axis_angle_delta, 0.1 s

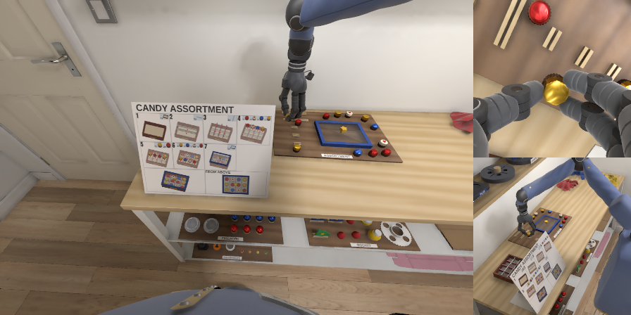R 813 -139 99, -8 -5 -100, -88 -46 9, 16, tips 0 -19 176, 15 20 178, -15 19 177. Base. Camera 135 5 554, 66 8 -75, 11 -99 0

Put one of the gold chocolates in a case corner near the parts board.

position: 0.0 5.9 -0.1; rotation: 0.04 -0.01 1.00 16.0; gripper: 0.2; thumb: 0.0 0.8 -0.3; index: 0.0 -0.6 -0.2; middle: 0.0 -0.4 -0.1
base: 0.0 0.0 0.0
